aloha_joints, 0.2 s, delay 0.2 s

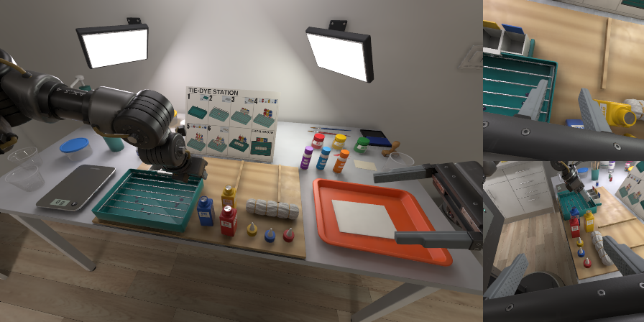R joints 44 74 -10 141 -51 33 -86, 355 -219 301, 13 90 -42, 99 -13 3, 110. L joints 112 32 -110 125 -71 -20 -5, 543 198 141, 51 -5 -86, -12 -99 -1, 46. Torso joints 605. Camera 134 9 560, 76 8 -65, 11 -99 0
[1.958, 0.557, -1.920, 2.190, -1.231, -0.354, -0.092, 0.42, 0.769, 1.295, -0.172, 2.460, -0.885, 0.576, -1.493, 1.00, 0.605]

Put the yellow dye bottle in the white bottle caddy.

[2.085, 0.281, -1.943, 2.274, -1.219, -0.275, 0.242, 0.42, 0.772, 1.293, -0.173, 2.461, -0.886, 0.575, -1.492, 1.00, 0.605]
